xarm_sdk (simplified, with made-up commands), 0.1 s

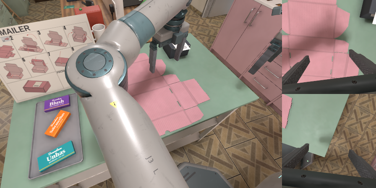R 387 -449 135, 0 0 -100, 0 -100 0, 128. L 626 -98 137, 0 0 -100, 0 -100 0, 128. Base. Camera 305 245 552, 48 -32 -82, -56 -83 0
right.set_servo_cartesian([386.8, -449.0, 134.5, -179.8, 0.1, 0.0])
right.set_gripper_position(850)
left.set_servo_cartesian([626.3, -97.5, 136.7, -179.8, 0.1, 0.1])
left.set_gripper_position(850)
base.move(0.0, 0.0, 0.0)

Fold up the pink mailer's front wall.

right.set_servo_cartesian([392.0, -438.3, 131.3, -179.8, 0.2, -3.5])
left.set_servo_cartesian([623.4, -88.5, 129.7, -182.8, 0.4, -0.9])
base.move(0.0, 0.1, 0.0)
